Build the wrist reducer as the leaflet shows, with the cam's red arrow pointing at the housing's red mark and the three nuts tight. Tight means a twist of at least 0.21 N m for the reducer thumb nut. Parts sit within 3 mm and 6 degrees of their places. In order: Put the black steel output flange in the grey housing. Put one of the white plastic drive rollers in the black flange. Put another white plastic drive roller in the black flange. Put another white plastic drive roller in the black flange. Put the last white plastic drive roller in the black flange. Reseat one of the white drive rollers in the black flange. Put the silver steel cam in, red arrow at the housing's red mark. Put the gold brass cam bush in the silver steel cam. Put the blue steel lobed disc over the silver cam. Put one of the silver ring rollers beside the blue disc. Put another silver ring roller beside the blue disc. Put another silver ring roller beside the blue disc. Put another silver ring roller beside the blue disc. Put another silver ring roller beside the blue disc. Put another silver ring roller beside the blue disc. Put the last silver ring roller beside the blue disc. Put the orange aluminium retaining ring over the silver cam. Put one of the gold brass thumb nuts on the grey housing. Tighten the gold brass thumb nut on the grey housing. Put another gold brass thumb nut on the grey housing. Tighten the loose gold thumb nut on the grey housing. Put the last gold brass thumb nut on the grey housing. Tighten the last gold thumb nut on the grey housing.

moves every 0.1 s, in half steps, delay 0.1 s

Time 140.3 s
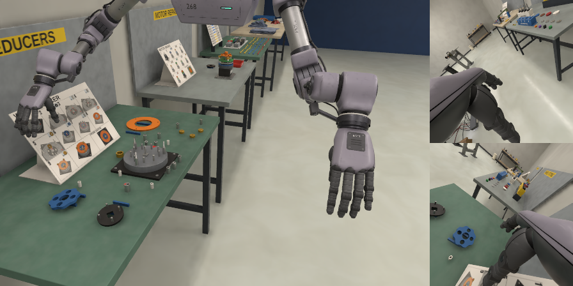C527 R360611490500600500475500403096t515488623i526605624m505606625r484606622l460602603e381544592 L568596387500600500525500597096t515512623i526395624m505394625r484394622l460398603e577566489

hold
Rm500498500
Rm500481499r501490501l500498501
Rm500456485r504458494l505476507
Rm500445462r505437467l511447495
Ri500499500m500458456r504448447l512439467
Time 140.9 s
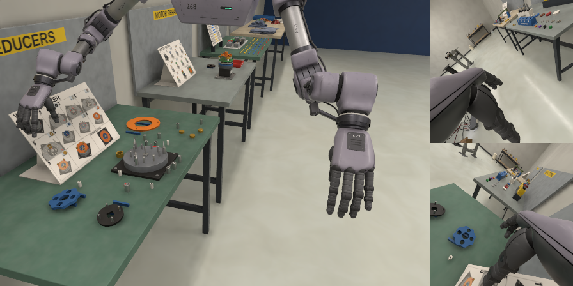C527 R360611490500600500475500403086t515488623i526605624m505573618r486578621l463588609e381544592 L568596387500600500525500597096t515512623i526395624m505394625r484394622l460398603e577566489

Rm500482468r501477457l507461453
Rr500496478l502489465
Ri500501500m500499494r500499493l499502485
Ri500499501m500500496r500500495l500501494
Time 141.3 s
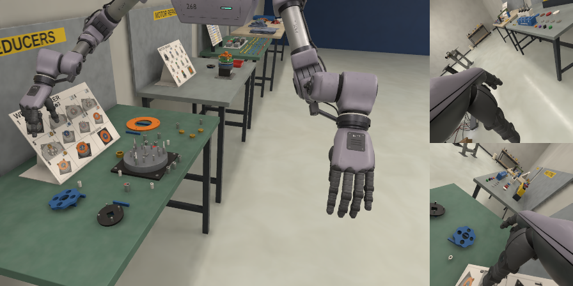C527 R360611490500600500475500403072t515488623i526605624m505544578r489539570l473538563e381544592 L568596387500600500525500597096t515512623i526395624m505394625r484394622l460398603e577566489

R510500492500496498500t500503501i499493501
R528500480502492499500t500505501i499493501r500501498
R548514465503486497500
R566534450503478495500t500504501
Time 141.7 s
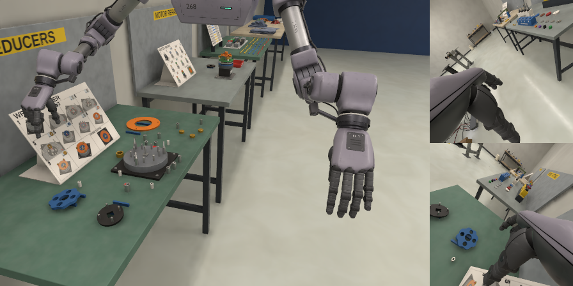C527 R365612487501600502481502402064t515492624i525598626m505544575r489540566l473537560e387552589 L568596387500600500525500597096t515512623i526395624m505394625r484394622l460398603e577566489

R574548442505474495500
R574552442505476495500
R574554444505476495500
R576558445505476495500
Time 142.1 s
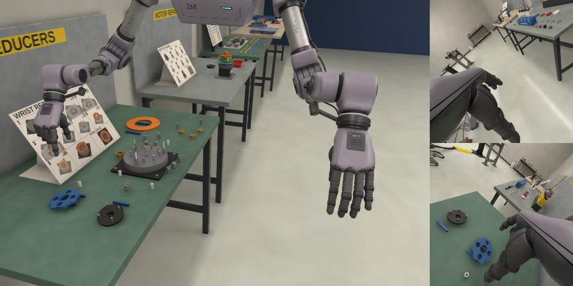C527 R382623474505600506500506400062t515494625i525598626m505544575r489540566l473537560e406572571 L568596387500600500525500597096t515512623i526395624m505394625r484394622l460398603e577566489

R574558444505476495500
R574558444507476496500
R571558446507476498500
R573560446507476498500
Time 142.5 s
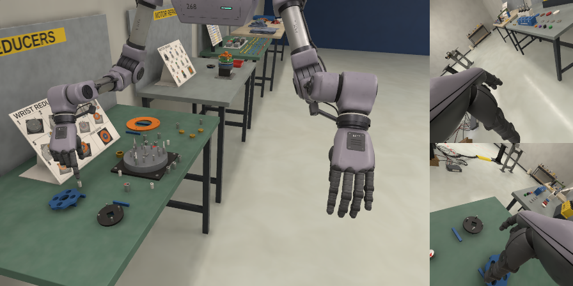C527 R398636462507599512518510402062t515494625i525598626m505544575r489540566l473537560e422578552 L568596387500600500525500597096t515512623i526395624m505394625r484394622l460398603e577566489

R573562446507476498500
R571562448505478497500
R566564450505480497500
R561562455504482499500
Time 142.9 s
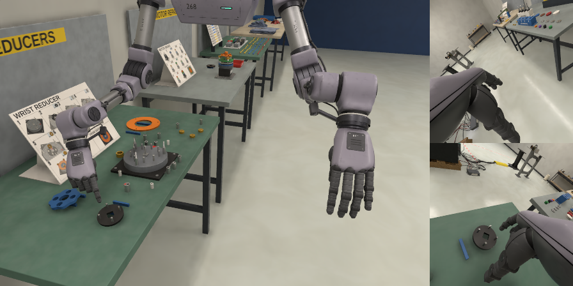C527 R414650451507598518535514408062t515494625i525598626m505544575r489540566l473537560e432576534 L568596387500600500525500597096t515512623i526395624m505394625r484394622l460398603e577566489

R543552467504486499500
R525538482502492500500
R510524494
hold
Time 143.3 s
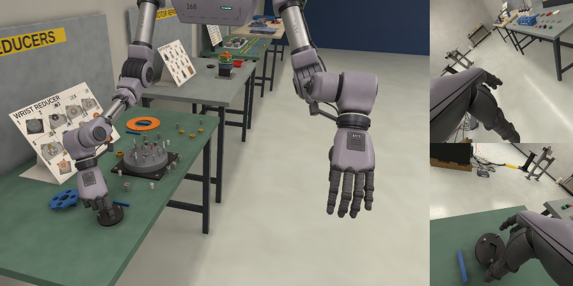C527 R420659446506598520542516411062t515494625i525598626m505544575r489540566l473537560e434572523 L568596387500600500525500597096t515512623i526395624m505394625r484394622l460398603e577566489

R500502500500500500500
hold
hold
R500502502
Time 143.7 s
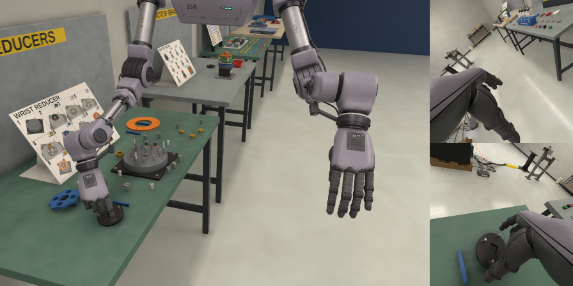C527 R420659446506598520542516411062t515494625i525598626m505544575r489540566l473537560e434572522 L568596387500600500525500597096t515512623i526395624m505394625r484394622l460398603e577566489

R500516502
R500530500
R500534500
R500530500
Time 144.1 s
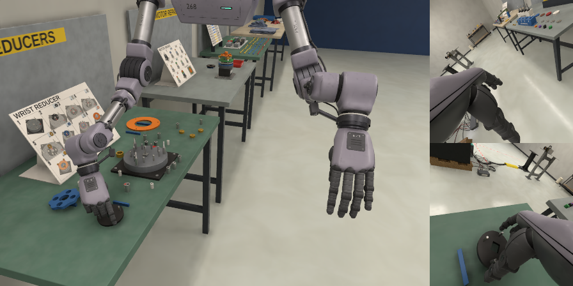C527 R420664447506598520542516411062t515494625i525598626m505544575r489540566l473537560e434570520 L568596387500600500525500597096t515512623i526395624m505394625r484394622l460398603e577566489

R500518500
hold
Ri500501500
hold
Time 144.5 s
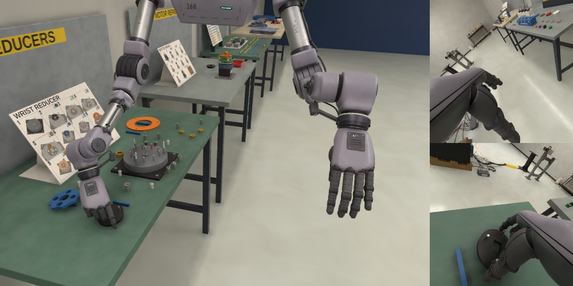C527 R420666446506598520542515411062t515494625i525597626m505544575r489540566l473537560e432567515 L568596387500600500525500597096t515512623i526395624m505394625r484394622l460398603e577566489

Ri500499500
Rt500504500i500496500
hold
Ri500495500
Rt500497499i500494500
Rt500497500i500494500
Ri499493500
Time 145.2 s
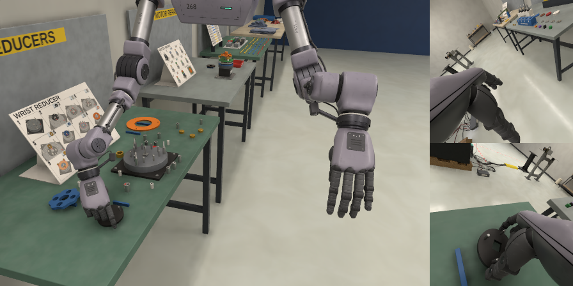C527 R420667446506598519542515410059t515495624i525593625m505544575r489540566l473537560e432567515 L568596387500600500525500597096t515512623i526395624m505394625r484394622l460398603e577566489

Rt500505501i500495501m500500499
Rt500513501i499489501m500499497r500500498l500500498
Rt500521501i498481500m500500497r500500497l500500497
Rt501523500i498476499m500500497r500500497
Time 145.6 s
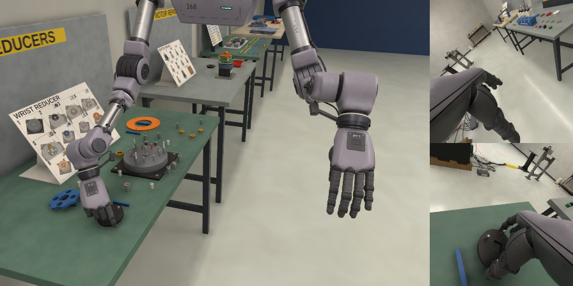C527 R420666446506598520542515411054t514499625i525592625m505544572r489540565l473537558e432567515 L568596387500600500525500597096t515512623i526395624m505394625r484394622l460398603e577566489

R499500504t502521501m500500497r500500497l500500497
R499496504m500500497r500500497
R499488504m500500497r500500497l500500498
R501478504500498500500i498475499m500500497r500500497l500500498
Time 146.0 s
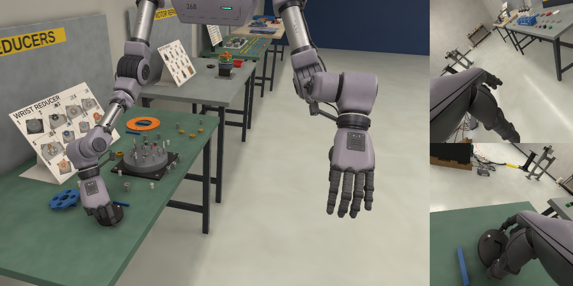C527 R420666447506598520542516411053t513499625i524591626m505544569r489540561l473537555e433569517 L568596387500600500525500597096t515512623i526395624m505394625r484394622l460398603e577566489

R505460522498492500500t504522501i498476499m500500497r500501497l500501498
R506444543498488501500
R510440568498482501500m500500497r500501498l500501498
R511444579496478501500
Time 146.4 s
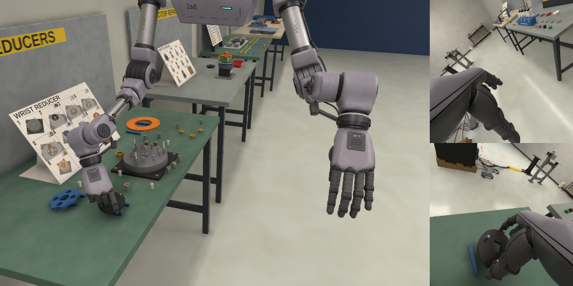C527 R421657454504598519548515413054t514499625i524590626m505544566r488541558l473538553e436575529 L568596387500600500525500597096t515512623i526395624m505394625r484394622l460398603e577566489

R511446587494476499500
R514452592494476499500m500501498r500501499l500501499
R514456594494474499500
R514460594494474499500
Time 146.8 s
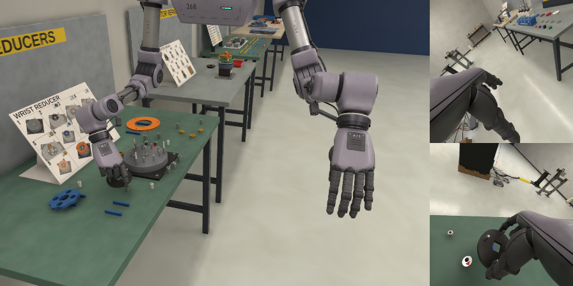C527 R424645475499599514564511424054t515499625i524590626m505545563r488542556l472539551e438581558 L568596387500600500525500597096t515512623i526395624m505394625r484394622l460398603e577566489

R513464596494474499500
R515468598495474497500
R514472600495472497500
R513478598495472497500
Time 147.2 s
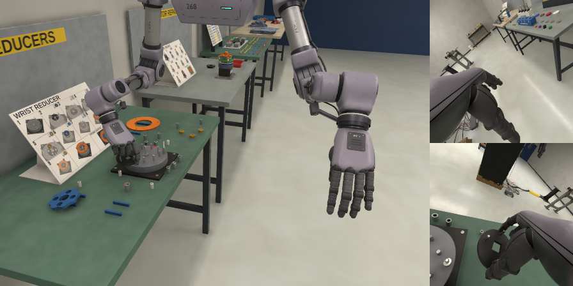C527 R427638494498600509576507436054t515498625i524590626m505545562r488542556l472540551e436580575 L568596387500600500525500597096t515512623i526395624m505394625r484394622l460398603e577566489

R514484602495472497500
R514490602493472496500
R512504600493474494500
R513518598495474495500
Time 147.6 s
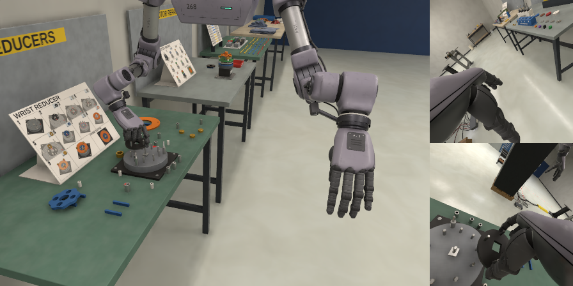C527 R430636519499600502589502455054t515498625i524590626m505545562r488542556l472540551e428570601 L568596387500600500525500597096t515512623i526395624m505394625r484394622l460398603e577566489

R511538581497478497500
R508556558497484497500
R505552530499492498500
R501538511
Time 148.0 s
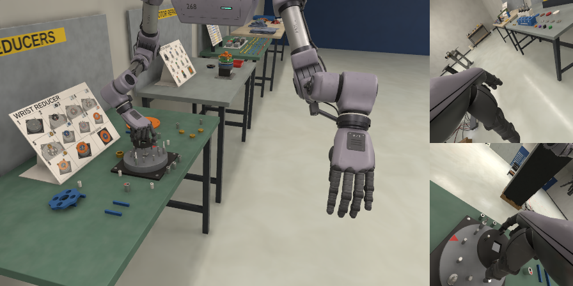C527 R432646532501600500594499466054t515498625i524590626m505545562r488542556l472540551e428566608 L568596387500600500525500597096t515512623i526395624m505394625r484394622l460398603e577566489

R500520500
R500506500
hold
hold
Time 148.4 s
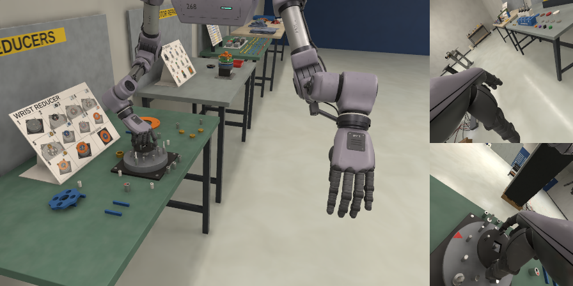C527 R432649532501600500594499466054t515498625i524590626m505545562r488542556l472540551e429567607 L568596387500600500525500597096t515512623i526395624m505394625r484394622l460398603e577566489

R500502500500502500500
R501508502499502498500
R501514502499502498500
R500518500
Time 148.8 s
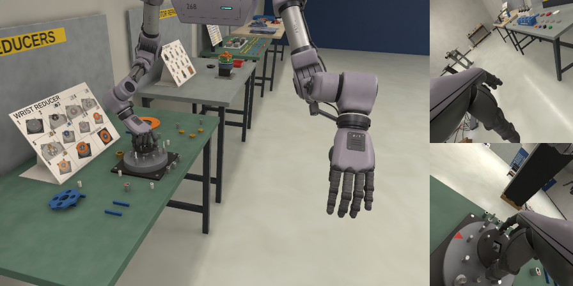C527 R433651533502600499594498465054t515498625i524590626m505545562r488542556l472540551e429567607 L568596387500600500525500597096t515512623i526395624m505394625r484394622l460398603e577566489

R500520498
R500518500
R498510500
R498504500
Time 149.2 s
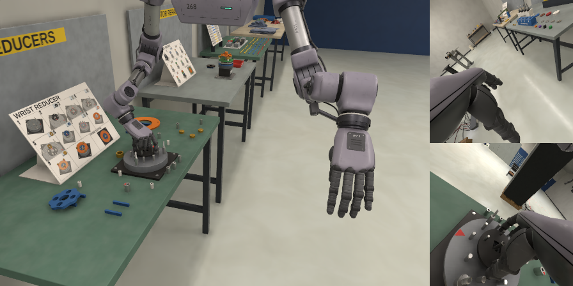C527 R433655533502600499594498465054t515498625i524590626m505545562r488542556l472540551e431569605 L568596387500600500525500597096t515512623i526395624m505394625r484394622l460398603e577566489

hold
hold
hold
R500504500
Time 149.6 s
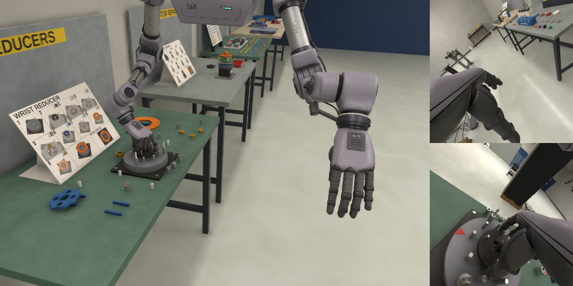C527 R433655533502600499594498465054t515498625i524590626m505545562r488542556l472540551e431569604 L568596387500600500525500597096t515512623i526395624m505394625r484394622l460398603e577566489

R500510500500502500500
R500512498
R500512500
hold
